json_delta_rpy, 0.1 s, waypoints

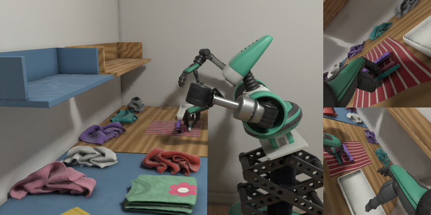R 477 -360 204, -1 1 -100, 87 50 0, 96, tips 15 -12 123, 21 106 124, 4 106 125, -13 107 122, -28 104 102. L 459 -90 22, 17 0 -98, -98 -1 -17, 10, tips 15 -34 124, 24 -59 125, 6 -59 125, -10 -43 56, -22 -41 51. Base. Camera 372 1543 511, 15 -96 -23, -99 -15 0

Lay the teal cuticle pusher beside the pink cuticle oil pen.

{"right": {"position": {"x": 0.1, "y": 0.0, "z": -0.1}, "rotation": {"roll": 0.0, "pitch": -0.1, "yaw": -0.7}}, "left": {"position": {"x": 0.0, "y": -0.1, "z": 0.7}, "rotation": {"roll": -0.1, "pitch": 0.0, "yaw": -0.5}, "grip": 0.00, "thumb": {"thumb_x": 0.0, "thumb_y": -8.0, "thumb_z": -2.0}, "index": {"index_x": -0.5, "index_y": 4.2, "index_z": -1.4}, "middle": {"middle_x": 0.4, "middle_y": 4.4, "middle_z": -1.7}, "ring": {"ring_x": -0.1, "ring_y": -0.3, "ring_z": -0.1}, "little": {"little_x": 0.4, "little_y": 0.0, "little_z": -0.1}}}
